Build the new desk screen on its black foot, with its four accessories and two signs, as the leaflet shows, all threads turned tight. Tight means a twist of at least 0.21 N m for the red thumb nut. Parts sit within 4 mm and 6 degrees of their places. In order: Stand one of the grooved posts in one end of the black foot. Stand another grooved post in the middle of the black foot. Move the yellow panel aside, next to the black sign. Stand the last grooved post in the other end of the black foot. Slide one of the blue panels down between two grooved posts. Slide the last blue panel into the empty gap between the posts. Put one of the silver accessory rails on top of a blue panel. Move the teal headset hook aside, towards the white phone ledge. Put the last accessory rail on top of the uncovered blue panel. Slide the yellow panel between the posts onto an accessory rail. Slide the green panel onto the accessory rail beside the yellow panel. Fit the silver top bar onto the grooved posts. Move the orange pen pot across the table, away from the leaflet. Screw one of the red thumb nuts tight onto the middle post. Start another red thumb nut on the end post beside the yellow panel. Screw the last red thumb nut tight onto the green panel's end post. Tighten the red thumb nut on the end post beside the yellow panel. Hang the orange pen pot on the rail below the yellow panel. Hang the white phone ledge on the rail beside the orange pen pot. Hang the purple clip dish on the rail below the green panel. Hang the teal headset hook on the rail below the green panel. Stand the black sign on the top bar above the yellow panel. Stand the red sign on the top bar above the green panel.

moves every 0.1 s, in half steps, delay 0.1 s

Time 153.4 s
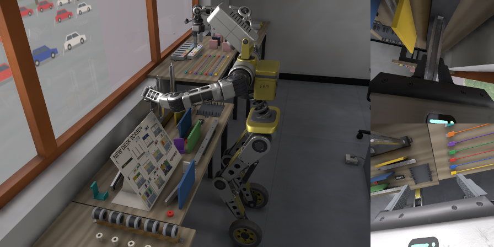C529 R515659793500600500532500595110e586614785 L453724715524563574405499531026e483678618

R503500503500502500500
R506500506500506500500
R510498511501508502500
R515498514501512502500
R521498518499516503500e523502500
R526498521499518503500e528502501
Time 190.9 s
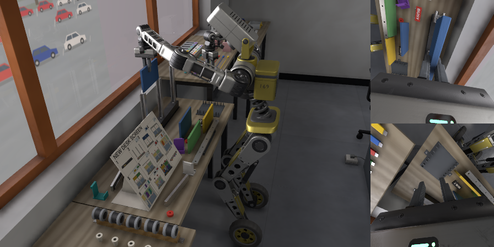C529 R532694766500600500558500419034e596645799 L442662683500600500405500532011e488628632

L500516500
hold
hold
L500524500
L500552500
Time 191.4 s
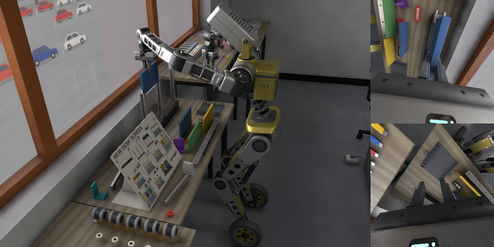C529 R532694766500600500558500419034e596645799 L442665683500600500405500532011e487630630

L499570498
L502578499
L502582499
L500584500
L500584500
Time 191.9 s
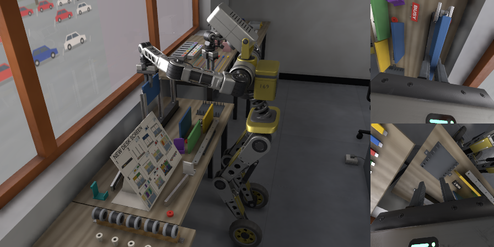C529 R532694766500600500558500419034e596645799 L442686683500600500405500532011e483638624

L500582500
L502582499
L502582499
L499582498
L500582500
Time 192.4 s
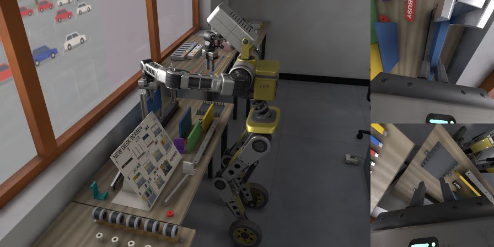C529 R532694766500600500558500419034e596645799 L442709683500600500405500532011e481649622

L502576499e498528505
L502568499
L500548500
L500530500
L500512500
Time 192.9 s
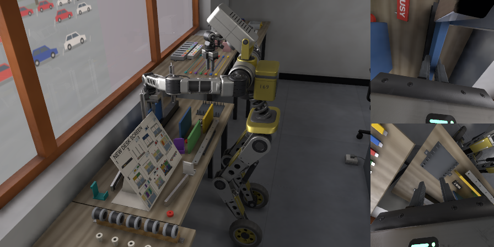C529 R532694766500600500558500419034e596646799 L442726682500600500405500532011e480657623

hold
hold
L500506500500500500523
hold
hold
hold
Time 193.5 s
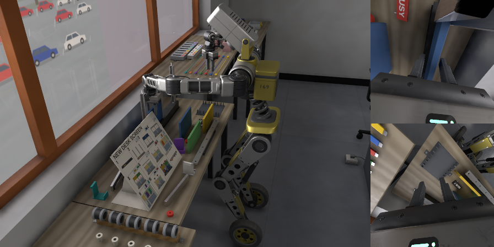C529 R532694766500600500558500419034e596646799 L442727682500600500405500532034e480658623

R499502496501500502508 L500494500
R486510479500498500500 L500470500
R475518458500494500500 L502442499
R463526437501486497500e426454490 L505416496
R457532424501480497500e406448480 L511400494504496499500
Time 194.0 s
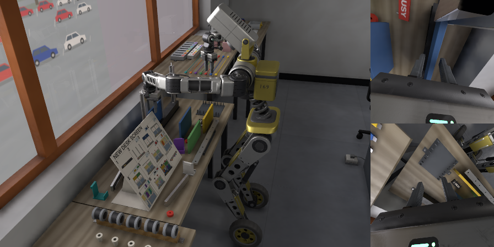C529 R530696761500600500560500420042e591643799 L442721683500600500405500532034e481655622

R453536419501478497500e395458471 L524398485514484493500
R453536415499478496500e389470462 L541406473525476487500
R455534412499478496500 L550416455529472486500
R455532414499478498500 L554428441527474486500
R453532415498480501500 L551442427
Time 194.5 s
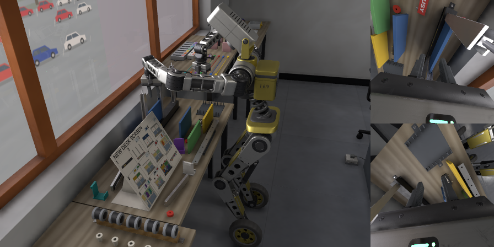C529 R517706739504600502575498433042e562632790 L450695676505599516402502517034e483645605

R455532414498480501500 L546450414500500500500
R455534414498478501500e416508434 L538458402485514505500
R453534415497478503500e422512428 L526466393474524509500
R453532415498478505500 L512472390472526512500
R453532415498478505500 L502476391476524510500
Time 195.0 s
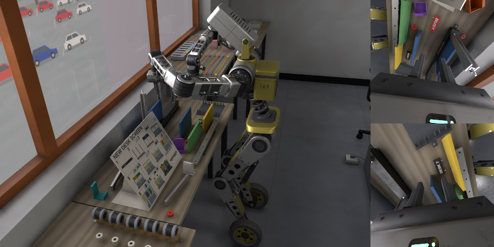C529 R505715715504600501586497450042e537634772 L462682652504599513402501520034e493641583

R453534415498476505500 L494482409483516506500
R455534418499478504500 L490488436
R462528435499484503500 L493494468496502499500
R475520454498492501500 L499498490
R488510477 L500500500
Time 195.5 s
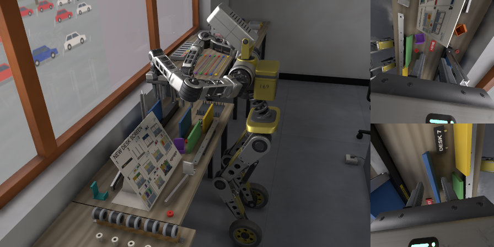C529 R493724693501600501595500468042e523642753 L461677632500600500405500532034e499642574

hold
R498498501501500502500
hold
R501502502
R501514502
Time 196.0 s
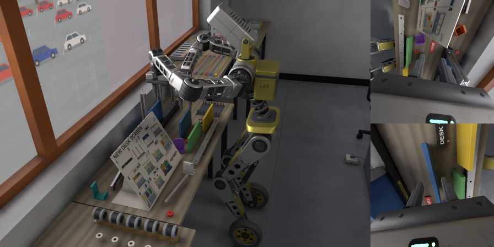C529 R491725690500600501595500469042e521643750 L461677632500600500405500532034e499642574

R500528500498498501500
R500536500
R500540500
R500540500
R500538500e494516489
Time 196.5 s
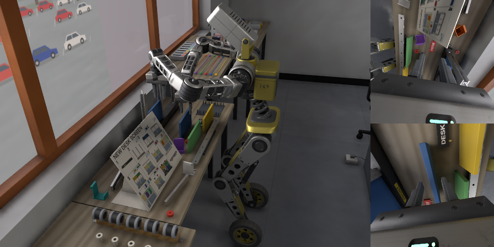C529 R491732690500600500595500470042e520648750 L461677632500600500405500532034e499642574

R500528500
R500518500
R500510500
hold
hold
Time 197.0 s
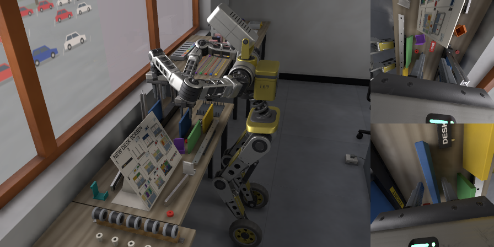C529 R492739690500600500595500470042e519651748 L461677632500600500405500532034e499642574

R500498500500500500460
R500498500500500500460
R500500500500500500475
hold
R500498500
R500488500
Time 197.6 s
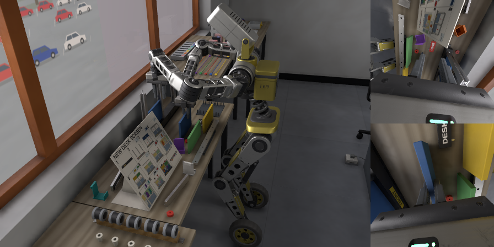C529 R492739690500600500595500470011e519651748 L461677632500600500405500532034e499642574

R500476500
R500466500
R500460500
R500460500
R500468500
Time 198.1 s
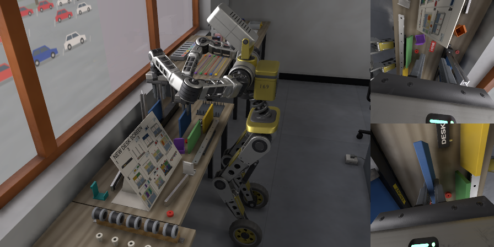C529 R492732690500600500595500470011e520647749 L461677632500600500405500532034e499642574

R500482500
hold
hold
hold
R492476507
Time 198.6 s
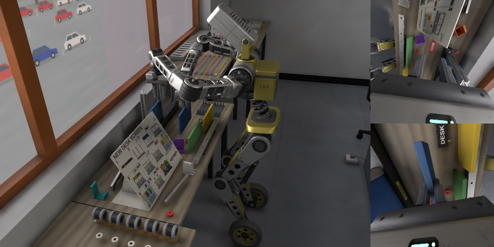C529 R492728690500600500595500470011e521645750 L461677632500600500405500532034e499642574

R484450516
R477426525500504500500
R474412530501508497500
R474406535501512497500
R477408538501514497500
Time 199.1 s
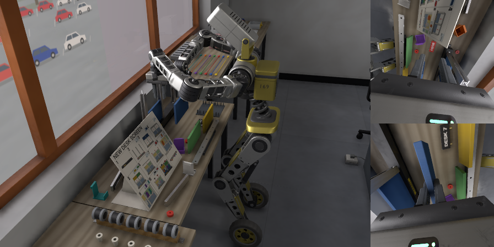C529 R486711696501600500594499466011e524638754 L461677632500600500405500532034e499642574

R477410542502516495500
R477410544502516495500e519462506
R480412545502516495500e520462504
R481412549501516496500
R480414553501514496500
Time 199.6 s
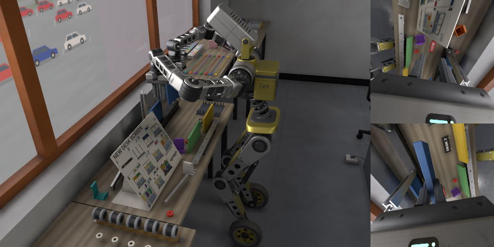C529 R480686708505600501588496452011e530628757 L461677632500600500405500532034e499642574

R479416556501510497500
R478420558
R477424561501498502500
R475430568499490504500
R471436574500482506500
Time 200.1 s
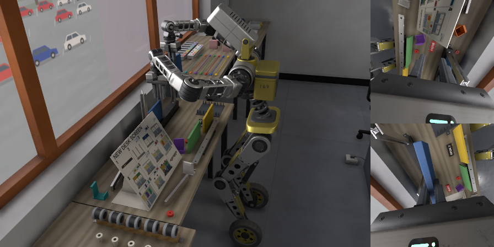C529 R474663724506600501586495449011e533622757 L461677632500600500405500532034e499642574

R464450578500474506500
R457466578499472509500
R461488564500480506500
R467506545501490504500
R480510522501496502500
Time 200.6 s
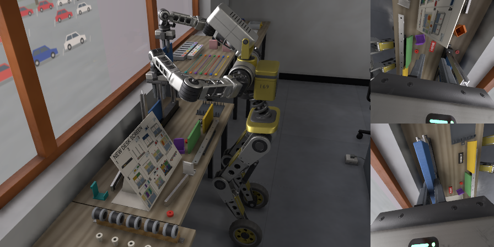C529 R465654744500600500594500467011e532623756 L461677632500600500405500532034e499642574

hold
hold
hold
R502508499
R502520499
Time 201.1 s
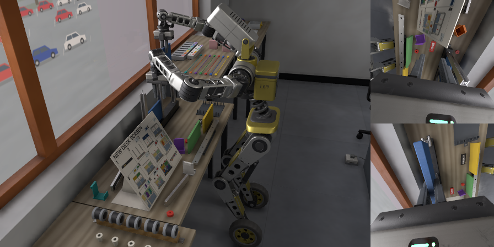C529 R463655745499600501595501467011e531624754 L461677632500600500405500532034e499642574

R500530500
R500534500497500499500
R500532500
R502528499
R502516499
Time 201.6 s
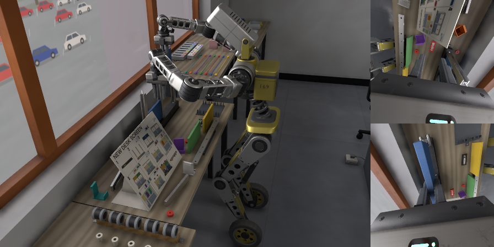C529 R463663745500600500595500468011e532627759 L461677632500600500405500532034e499642574

hold
hold
R500524500
R498552501e504512518
R499570503
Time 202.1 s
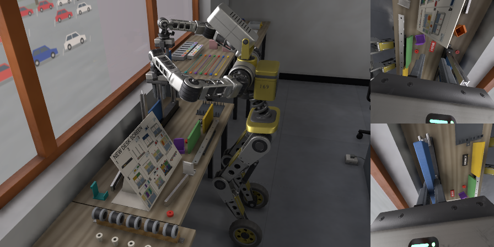C529 R463668745500600500595500468011e532628761 L461677632500600500405500532034e499642574

R500578500
R500584500
R500582500
R500582500
R500582500
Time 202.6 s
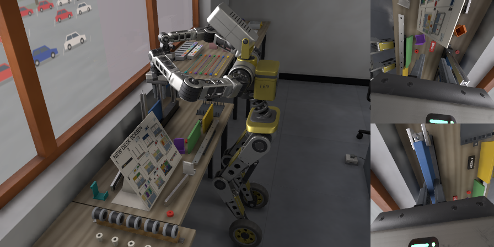C529 R463690745500600500595500467011e532636767 L461677632500600500405500532034e499642574

R501582502
R501582502
R500582500500498500500
R500582500
R500576500
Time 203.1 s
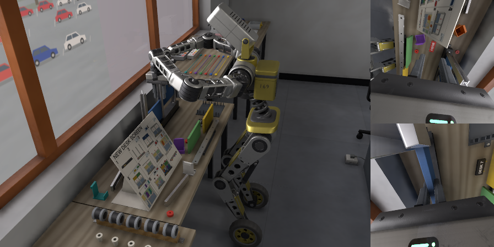C529 R463713746500600500595500468011e531646769 L461677632500600500405500532034e499642574

R500568500
R500548500
R500530500
R500512500
hold
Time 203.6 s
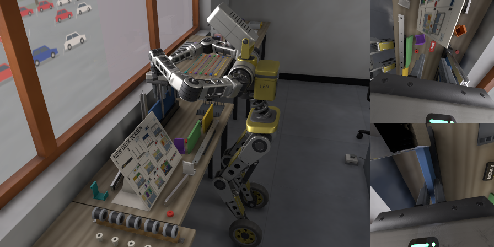C529 R463727746500600500595500468011e529654769 L461677632500600500405500532034e499642574

hold
R500504500500500500523
hold
hold
R500500500
R500494500 L501502497500498500516
